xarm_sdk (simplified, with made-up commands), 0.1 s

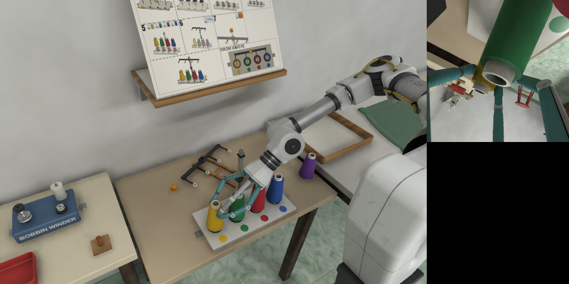R 368 138 101, -1 75 -66, -100 0 2, 24, tips 0 -45 199, 4 4 198, -3 3 198. Camera -61 409 787, 68 -38 -63, -48 -88 2
arm.set_servo_cartesian([368.4, 138.3, 101.4, 178.7, 48.9, -90.8])
arm.set_gripper_position(115)
arm.move_thumb(0.0, -44.6, 198.6)
arm.move_index(3.9, 3.9, 198.4)
arm.move_middle(-3.4, 3.1, 197.9)

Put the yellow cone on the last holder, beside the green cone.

arm.set_servo_cartesian([368.4, 138.2, 100.8, 178.6, 48.8, -90.9])
arm.set_gripper_position(138)
arm.move_thumb(0.0, -40.9, 197.2)
arm.move_index(-4.4, -2.7, 192.0)
arm.move_middle(4.2, -2.6, 192.4)
